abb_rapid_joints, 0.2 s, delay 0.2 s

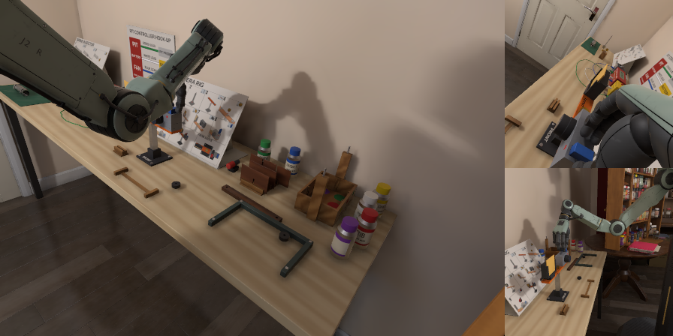R joints -57 39 79 39 -103 -58, 310 591 1050, -4 2 -100, -64 77 4, 35, tips 19 29 149, 30 83 150, 8 83 150, -13 48 79. Torso joints 719. Base. Camera 405 -323 1354, 18 85 -50, 98 -15 11
MoveAbsJ [-56.5,39.3,79.5,39.0,-102.9,-58.3], vmax, fine, tool0;
g_MoveTo 34.9;
Set_thumb [19.4,28.9,148.6];
Set_index [30.2,83.1,150.3];
Set_middle [8.4,82.7,149.9];
Set_ring [-13.3,48.5,79.5];
Set_torso [719.0];
Set_base [0.0,0.0,0.0];

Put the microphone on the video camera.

MoveAbsJ [-56.0,41.8,80.9,36.8,-104.0,-50.3], vmax, fine, tool0;
g_MoveTo 46.2;
Set_thumb [19.4,22.4,148.6];
Set_index [30.8,89.7,150.3];
Set_middle [8.4,90.4,149.9];
Set_ring [-13.3,48.6,79.2];
Set_base [0.1,0.0,0.0];
